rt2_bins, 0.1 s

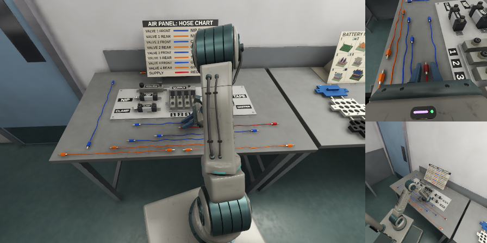R 478 -30 32, 19 74 -65, 97 -25 -1, 24. Base. Camera -2 127 656, 61 -19 -77, -30 -96 0

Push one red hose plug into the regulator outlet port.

0 127 128 125 128 128 128 199 128 128 128
